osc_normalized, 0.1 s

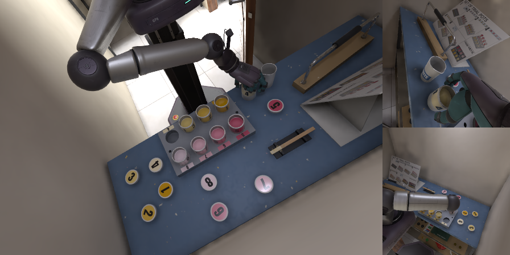R 362 169 62, 0 1 -100, 71 70 0, 70, tips 15 4 125, 23 89 125, 6 89 126, -10 40 66, -21 39 60. Base. Camera 733 -88 697, -47 -2 -88, 43 87 -25

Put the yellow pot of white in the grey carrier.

[0.000, 0.002, 0.000, 0.000, 0.000, 0.000, -0.08, 0.000, 0.000, 0.000, 0.000, -0.015, 0.000, 0.000, 0.000, 0.000, 0.000, 0.000, 0.000, 0.000, 0.000, 0.000, 0.000, 0.000, 0.000]
